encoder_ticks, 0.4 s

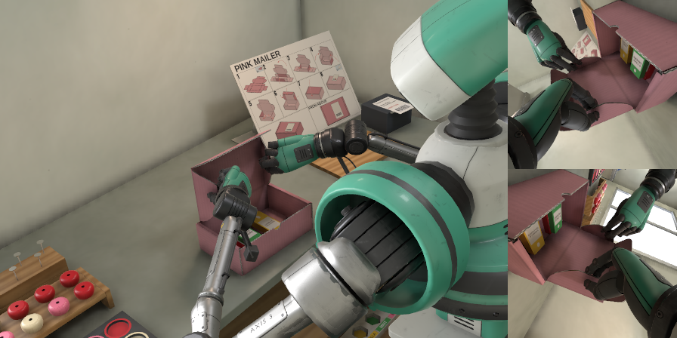R joints 22 35 -28 122 30 -41 -65, 552 -82 170, 94 -5 -34, 6 100 1, 0, tips 18 39 123, 27 52 125, 7 51 123, -10 43 56, -22 42 51. L joints 38 51 -48 122 23 -33 -40, 551 88 165, 94 5 -35, -6 100 0, 0, tips 15 -39 123, 22 -51 125, 5 -51 123, -10 -43 56, -22 -42 51. Torso joints 282. Base. Camera -283 690 808, 65 -57 -50, -69 -72 -9
2300,2441,1726,3434,2391,1583,1307,0,18,39,123,27,52,125,7,51,123,-10,43,56,-22,42,51,2477,2628,1506,3435,2305,1676,1587,0,15,-39,123,22,-51,125,5,-51,123,-10,-43,56,-22,-42,51,282,0,0,2048

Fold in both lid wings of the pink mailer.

2305,2441,1721,3429,2397,1578,1304,0,15,60,114,20,38,118,6,47,120,-10,43,56,-21,41,52,2360,2532,1646,3431,2372,1627,1410,0,18,-61,114,19,-34,117,5,-47,121,-10,-43,56,-22,-42,51,281,0,0,2048
